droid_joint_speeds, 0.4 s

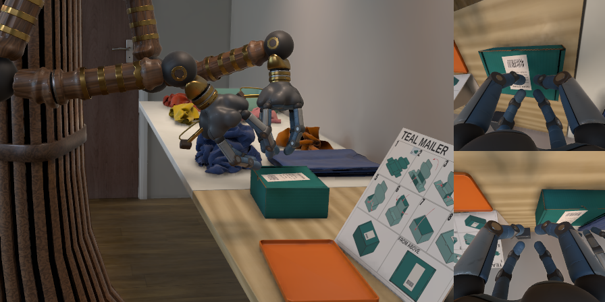R joints -28 -30 24 128 21 -57 -54, 516 -218 975, 65 25 -72, 28 80 53, 38, tips 0 -29 179, 29 0 179, 0 29 179, -29 0 179. L joints -6 5 -13 106 13 -101 -13, 561 26 946, 8 -25 -97, -81 55 -21, 29, tips 0 25 179, 25 0 178, 0 -24 179, -25 0 179. Torso joints 575. Base. Camera 615 -1854 1323, -10 97 -20, 99 11 3

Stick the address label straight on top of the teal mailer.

[0.00, 0.00, 0.00, 0.00, 0.00, 0.00, 0.00, 0.80, 0.000, 0.000, 0.000, 0.000, 0.000, 0.000, 0.000, 0.000, 0.000, 0.000, 0.000, 0.000, 0.23, -0.51, 0.24, 0.58, 0.01, 0.11, -0.53, 0.85, 0.000, 0.000, 0.000, 0.000, 0.000, 0.000, 0.000, 0.000, 0.000, 0.000, 0.000, 0.000, 0.000, 0.000, 0.000, 0.000]
